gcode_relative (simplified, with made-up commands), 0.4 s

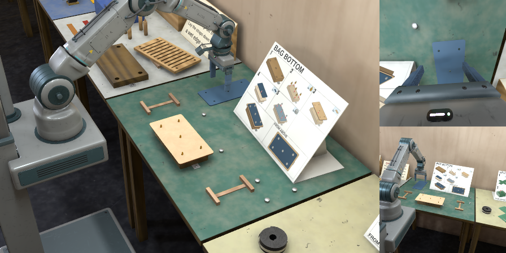R 678 21 80, -1 0 -100, 2 100 0, 98. Base. Camera -189 -1350 1090, 38 70 -60, 88 -48 0

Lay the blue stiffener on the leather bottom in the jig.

G91 G1 X31.3 Y16.9 Z-22.1 A-0.3 B-0.2 C-0.4 S109.5
